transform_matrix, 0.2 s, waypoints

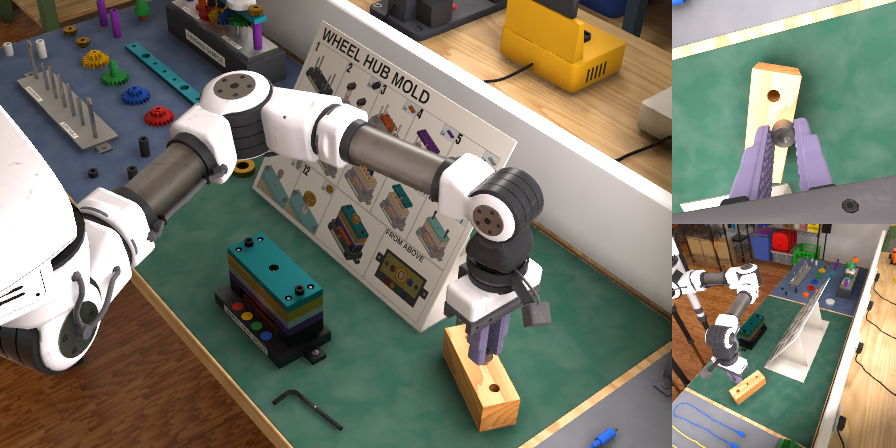R 694 -218 993, 0 -1 -100, -100 1 0, 19. Base. Camera 56 -748 1861, 47 61 -64, 79 -61 0
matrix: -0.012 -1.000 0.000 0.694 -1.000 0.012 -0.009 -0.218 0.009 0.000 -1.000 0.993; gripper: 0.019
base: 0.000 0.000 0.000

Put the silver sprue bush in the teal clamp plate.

matrix: -0.012 -1.000 -0.004 0.675 -1.000 0.012 -0.006 -0.168 0.006 0.004 -1.000 1.005; gripper: 0.000
